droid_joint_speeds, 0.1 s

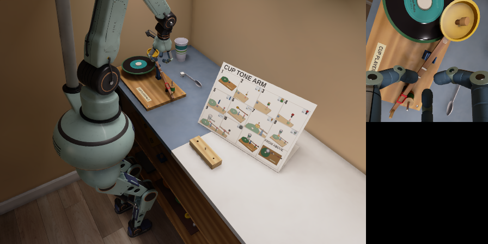R joints -20 10 124 20 34 10, 346 196 971, 1 26 -97, 99 -10 -2, 27, tips 0 -24 133, 18 10 132, -17 10 132. Torso joints 271. Base. Camera -255 -906 1716, 41 60 -69, 84 -55 3

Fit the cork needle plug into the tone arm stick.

[0.04, 0.19, 0.12, 0.36, -0.32, -0.31, 0.79, 0.000, 0.000, 0.000, 0.000, 0.000, 0.000, 0.000, 0.000, 0.000, 0.000, 0.000, 0.000, 0.00]
